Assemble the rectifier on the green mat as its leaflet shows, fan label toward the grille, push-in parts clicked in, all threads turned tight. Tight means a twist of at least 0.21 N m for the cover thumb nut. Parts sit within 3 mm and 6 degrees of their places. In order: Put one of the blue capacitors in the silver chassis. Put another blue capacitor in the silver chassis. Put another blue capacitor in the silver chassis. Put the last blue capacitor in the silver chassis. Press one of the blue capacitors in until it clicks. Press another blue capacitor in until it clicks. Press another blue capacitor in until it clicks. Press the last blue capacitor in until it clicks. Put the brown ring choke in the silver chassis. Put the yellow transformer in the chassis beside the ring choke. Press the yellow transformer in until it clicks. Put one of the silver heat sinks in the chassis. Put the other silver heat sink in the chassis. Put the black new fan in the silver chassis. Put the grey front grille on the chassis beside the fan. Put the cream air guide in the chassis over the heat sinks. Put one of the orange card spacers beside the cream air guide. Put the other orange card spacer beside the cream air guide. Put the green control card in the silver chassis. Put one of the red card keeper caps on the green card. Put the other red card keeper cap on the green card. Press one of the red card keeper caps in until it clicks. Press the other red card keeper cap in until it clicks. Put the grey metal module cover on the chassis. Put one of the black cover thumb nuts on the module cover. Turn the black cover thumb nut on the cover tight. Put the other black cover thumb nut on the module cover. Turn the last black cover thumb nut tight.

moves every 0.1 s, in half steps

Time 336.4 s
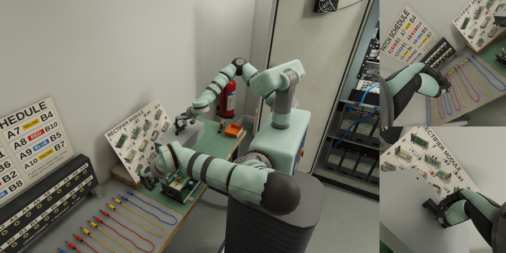C535 R477689518489599506413488547009t514531604i520553605m505552605e558615549 L459656386500600500593500462000t512465604i520459605m505459605e543605339

Lm500502499 B500567500
B500565500
B500562500
B500558500
B500552500
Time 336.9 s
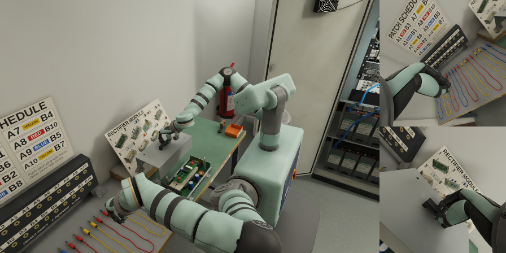C535 R459690489489599506413488547009t514531604i520553605m505552605e539615519 L441656357500600500593500462000t512465604i520459605m505459605e525605309

B500546500
B500540500
B500533500
B500525500
B500517500
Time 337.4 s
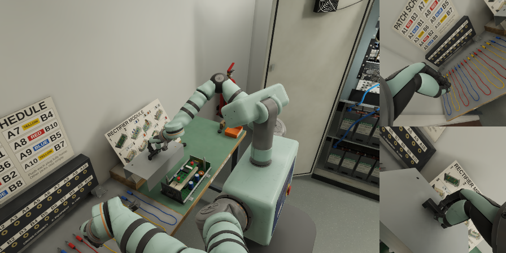C535 R449690473489599506413488547009t514531604i520553605m505552605e529615502 L431656341500600500593500462000t512465604i520459605m505459605e514605292

B500510500
hold
hold
hold
hold
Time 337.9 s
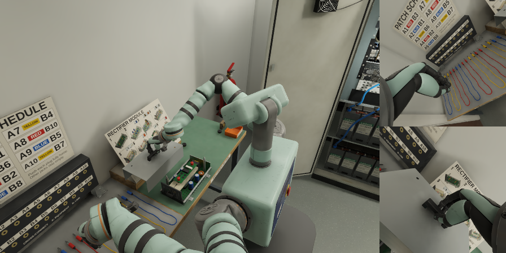C535 R448690473489599505413488547009t514531604i520553605m505552605e527615500 L430656341500600500593500462000t512465604i520459605m505459605e512605289

hold
hold
hold
hold
Lm500501500
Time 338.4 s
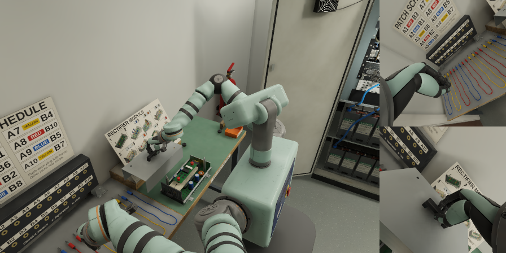C535 R448690472489599506413488547009t514531604i520553605m505552605e527615499 L430656340500600500593500462000t512465604i520459605m505459605e512605289

hold
R510486497500504500500
R518474491500514500500
R530468483500530500500
R543476475500552500500
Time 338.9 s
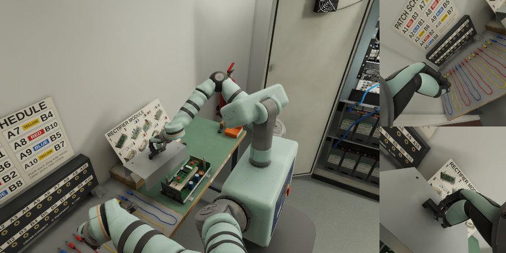C535 R451686471490599507419488557009t514531604i520553605m505552605e527611497 L430656341500600500593500462000t512465604i520459605m505459605e512605289

R550486473500566500500
R549490475502572499500
R543492477502574499500
R539494478500574500500
R538494481500574500500
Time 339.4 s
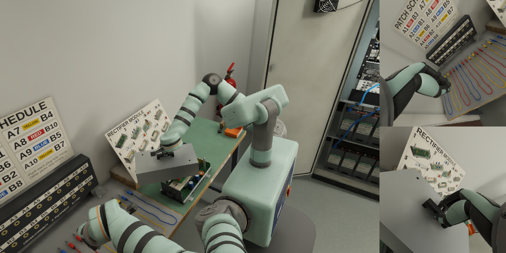C535 R464685464497599512478488597009t514531604i520553605m505552605e518606481 L430656340500600500593500462000t512465604i520459605m505459605e512605289

R537494483499574498500
R537494485499572498500
R540496486500572500500
R538496489500574500500 Lm500502499
R538494493499574498500e487524504
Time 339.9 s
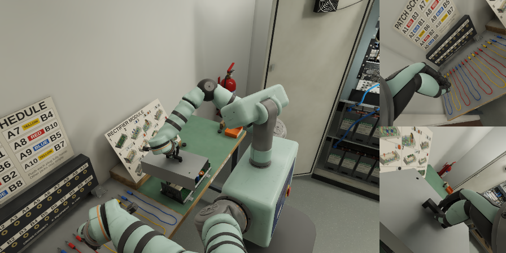C535 R474685460505599510545488588009t514531604i520553605m505552605e513609474 L430656340500600500593500462000t512465604i520459605m505459605e512605289

R538494501499572498500
R537496512500572500500
R531496520500572500500
R522494531500572500500
R513494538500574500500
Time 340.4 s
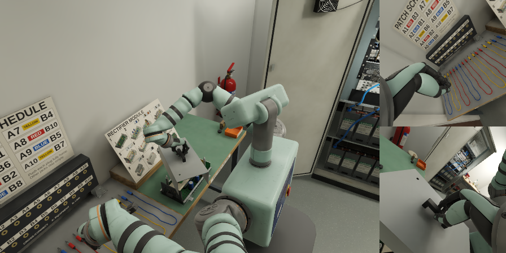C535 R481685465511599504591488539009t514531604i520553605m505552605e514616483 L430656340500600500593500462000t512465604i520459605m505459605e512605289

R508496541499572498500
R505496544500572500500
R503496547500572500500 Lm500501499
R510500547500568500500
R517504543500560500500
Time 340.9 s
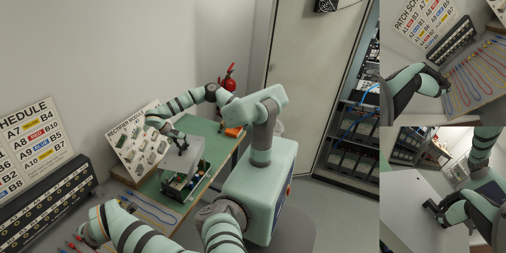C535 R482686477511599496596488473009t515531604i520553605m505552605e520624498 L430656340500600500593500462000t512465604i520459605m505458605e512605289

R520512532500548500500
R519520515501532502500
R514520504501516502500
R506508498500506500500
hold
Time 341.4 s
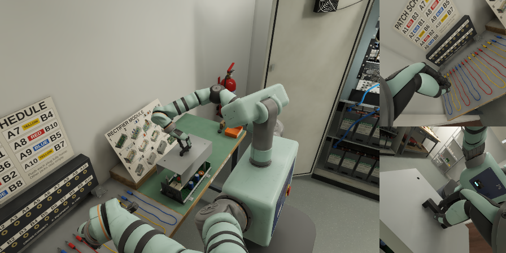C535 R485691480510599494588488453009t515531604i520553605m505552605e526631506 L430656341500600500593500462000t512465604i520459605m505458605e512605289

hold
hold
R504500499502496499500
R502510499501494498500
R502524499
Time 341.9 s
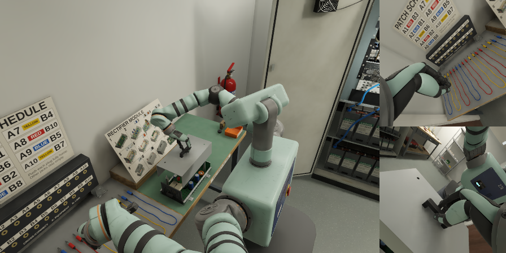C535 R485693480511599495589487455009t515531604i520553605m505552605e525632505 L430656340500600500593500462000t512465604i520459605m505458605e512605289

R502538499502500499500
R504546499
R504550499
R504544501
R504532501
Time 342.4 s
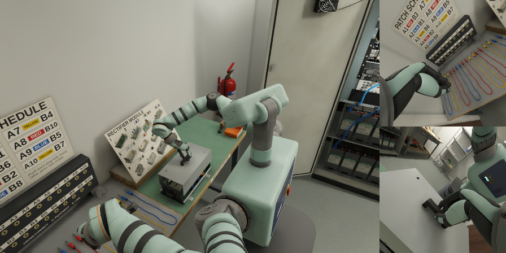C535 R485707480512599496588488455009t515531604i520553605m505552605e523640505 L430656340500600500593500462000t512465604i520459605m505458605e512605289

R502514499
hold
R504494499
hold
hold
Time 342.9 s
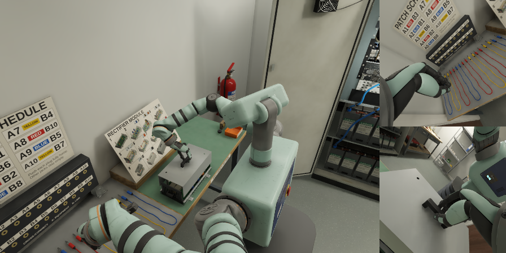C535 R485708480511599496589488455009t515531604i520553605m505552605e523642505 L430656340500600500593500462000t512465604i520459605m505458605e512605289

R502496501498500501500
R504498501499498502500
R504502499
R504506499
R502508499
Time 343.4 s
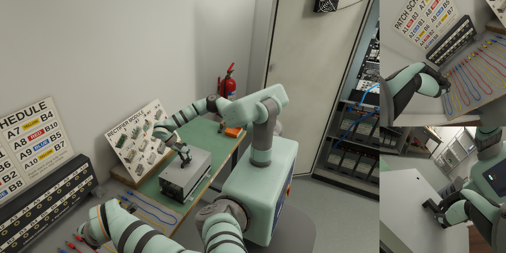C535 R485711480511599495589488456009t515531604i520553605m505552605e523643506 L430656340500600500593500462000t512465604i520459605m505458605e512605289

R502508499
R504508499
R504506501
R502504501
R502506499
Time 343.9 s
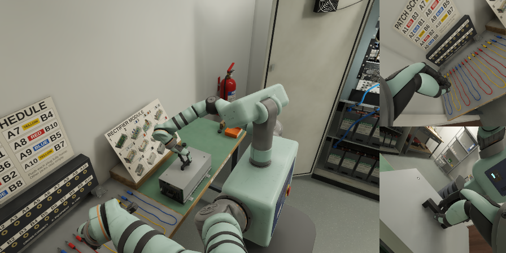C535 R485714480511599495589488456009t515531604i520553605m505552605e522645505 L430656340500600500593500462000t512465604i520459605m505458605e512605289

R504508499
R504508499
R502508499
R502508501
R504504501
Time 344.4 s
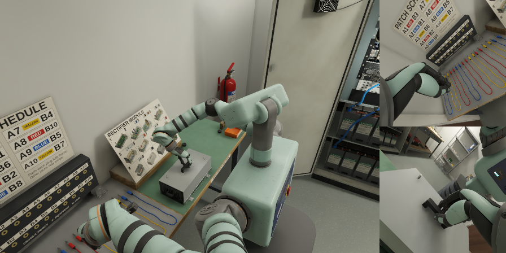C535 R485718480511599495589488456009t515531604i520553605m505552605e522648505 L430656340500600500593500462000t512465604i520459605m505458605e512605289

Lt500497499
R504496499
hold
R504500499t501512495i499494498m500495498
Rt500504498i500498499m500498499
Rt500499500i500501500m500501500
Rt500499500i500502500m500502500
Rt500499500i500502500m500502500
Rt500498500i500503500m500503500
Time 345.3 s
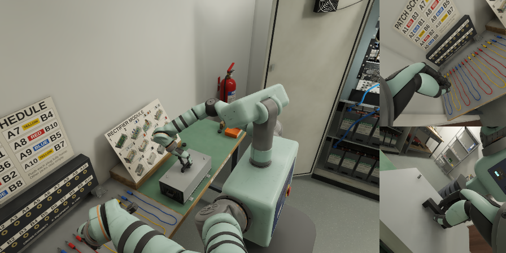C535 R485718480511599495589488456014t515528604i520555605m505554605e522648505 L430656340500600500593500462000t512465604i520459605m505458605e512605289

Rt500493500i500505500m500506500
Rt499489500i500507500m500507500
Ri500505500
Rt498495500
R503494503500502500500
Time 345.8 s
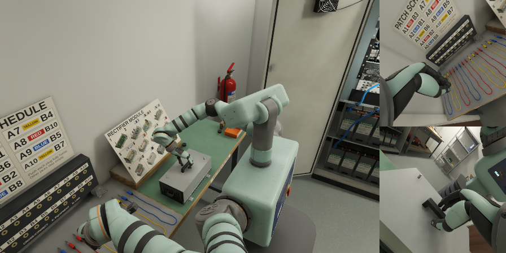C535 R485718480511599495589488456031t513518604i520562605m505561605e522648505 L430656340500600500593500462000t512465604i520459605m505458605e512605289

R506478515500504500500
R515464531500512500500
R535474565501532502500t500499500e562494549
R553492595501552502500
R558504606501564502500
